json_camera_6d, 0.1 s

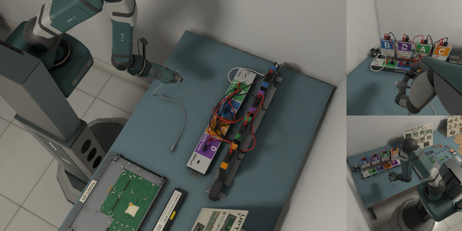R 7 -156 1514, 44 -6 90, 76 55 -34, 4, tips 18 33 106, 19 60 108, 7 45 63. Base. Camera 1431, -7 -44 -89
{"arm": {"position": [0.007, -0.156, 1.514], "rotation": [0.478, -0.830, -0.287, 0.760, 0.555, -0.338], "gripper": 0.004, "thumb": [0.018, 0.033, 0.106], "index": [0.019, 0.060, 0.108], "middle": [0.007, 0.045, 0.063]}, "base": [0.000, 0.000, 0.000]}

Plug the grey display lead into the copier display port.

{"arm": {"position": [0.007, -0.157, 1.514], "rotation": [0.480, -0.830, -0.284, 0.759, 0.555, -0.339], "gripper": 0.000, "thumb": [0.018, 0.037, 0.104], "index": [0.020, 0.053, 0.105], "middle": [0.007, 0.045, 0.063]}, "base": [0.001, 0.000, 0.000]}
